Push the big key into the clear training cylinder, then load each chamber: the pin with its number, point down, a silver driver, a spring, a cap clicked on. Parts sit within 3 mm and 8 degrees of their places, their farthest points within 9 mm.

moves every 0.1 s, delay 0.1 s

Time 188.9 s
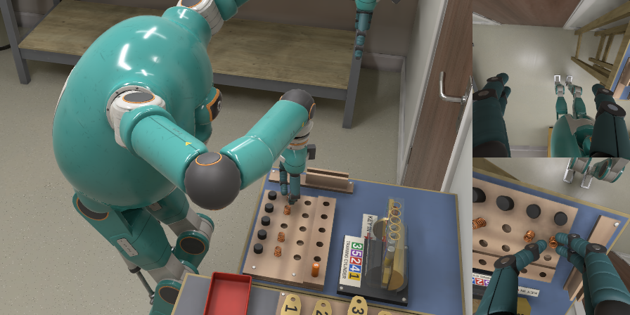C540 R529739495500600498492502600011t500486645i512513646m488513646e488673434 L576693589500600501478501403126t500575645i512426647m488426647e540659651

R500502500t500504500i500495500m500495500
Rt500502500i500495500m500495500
Rt500499500i500495500m500500499
R500499499t500501500i500497500m500499500
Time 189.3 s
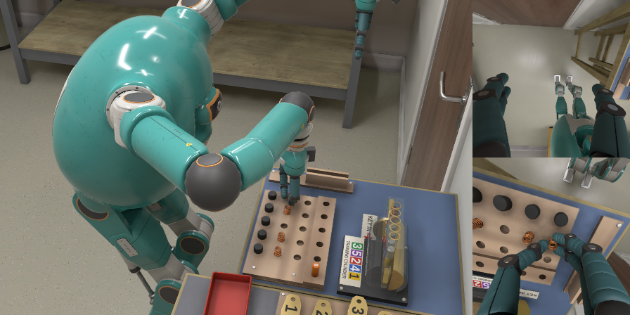C540 R529740495500600498492502600005t500488646i512509647m488510647e488673434 L576693589500600501478501403126t500575645i512426647m488426647e540659651

R501494499t500505498i500498499m500497499
R501487499t500508497i500497498m500495498
R503478497t500507497i500498498m500495498
R506469495t500506498i500497498m500494498
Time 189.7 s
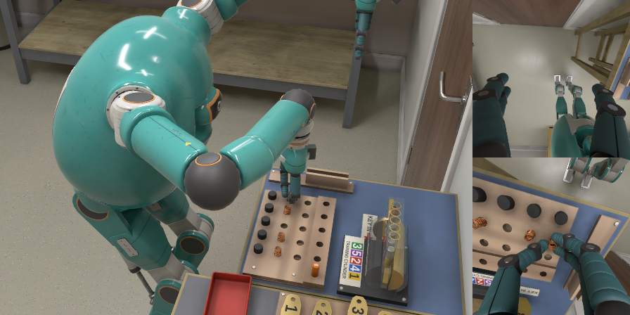C540 R529736495500600498492502600003t500489645i512508647m488510647e487671434 L576693589500600501478501403126t500575645i512426647m488426647e540659651

R512462489
R518458483501500500500i500496499e493486501
R524459478e495487502
R529463475501500500500
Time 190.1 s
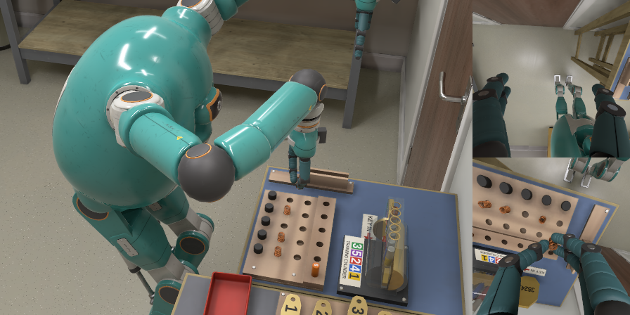C540 R535719489500600500492500600003t500489645i512508646m488510647e485665435 L576693589500600501478501403126t500575645i512426647m488426647e540658651

R532469472
R534471470501500500500t500506497i500496498m500493497
R536477468501500500500t500507497i500495498
R537480467501500500500
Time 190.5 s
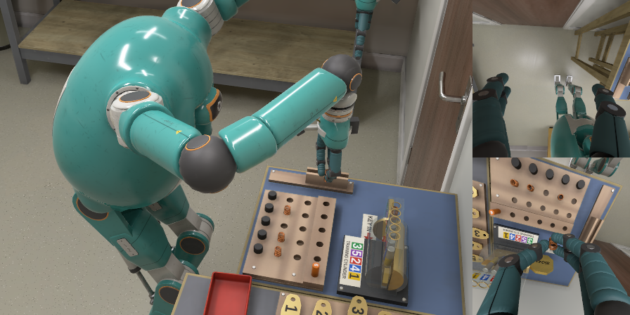C540 R548706477500600502492498600003t500489645i512508647m488509647e488664437 L576693589500600501478501403126t500575645i512426647m488426647e540659651

R538484465i500496498e517496513
R539488465500500500500
R538494467
R535502469500500499500
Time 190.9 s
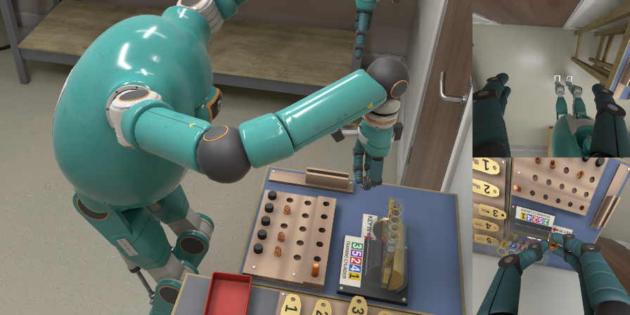C540 R564699462499600504492496600002t500489645i512508646m488509647e497664444 L576693589500600501478501403126t500575645i512426647m488426647e540658651

R526507477500500499500
R515512486
R507511494
hold
